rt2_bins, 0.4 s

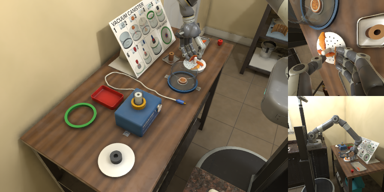R 527 -232 48, -34 14 -93, 86 -35 -37, 30, tips 0 -43 176, 30 11 178, 0 10 178, -30 11 178. Base. Camera 246 751 776, 35 -59 -73, -86 -51 0

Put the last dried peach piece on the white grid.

0 138 124 128 127 126 128 202 128 128 128 128 128 128 128 128 128 128 128 128 128 128 128
